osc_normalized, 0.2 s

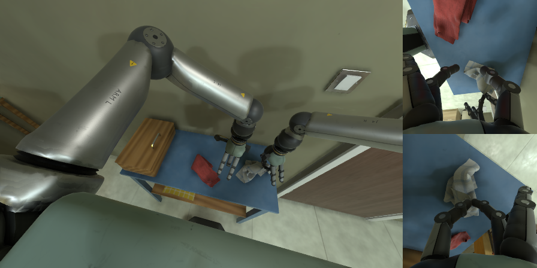R 491 -227 97, 1 1 -100, -83 -56 -1, 0, tips 0 -5 146, 23 91 139, 0 10 147, -23 91 138. L 459 -52 155, -1 0 -100, 97 -26 -1, 39, tips 0 29 145, 23 -101 131, 0 -28 147, -23 -101 130. Base. Camera 130 16 727, 60 14 -79, 23 -97 0

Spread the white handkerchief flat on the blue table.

[-0.018, -0.053, 0.110, 0.075, 0.006, -0.051, 1.00, 0.000, 0.000, 0.000, 0.000, -0.006, 0.003, 0.000, 0.000, 0.000, 0.000, 0.000, 0.000, 0.021, -0.093, -0.027, -0.010, 0.000, -0.050, 0.38, 0.000, 0.000, 0.000, 0.000, 0.000, 0.000, 0.000, 0.000, 0.000, 0.000, 0.000, 0.000, 0.000, 0.000, 0.000]
